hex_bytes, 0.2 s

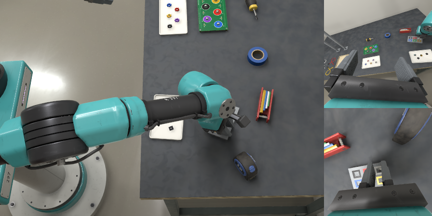R 107 918 363, 43 88 -21, -44 0 -90, 18. L -193 641 681, 92 39 4, -14 42 -90, 94. Camera 958, -8 90 43, 100 9 0

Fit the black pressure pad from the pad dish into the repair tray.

77885C6B471D7FF9A691B800800800800800800000
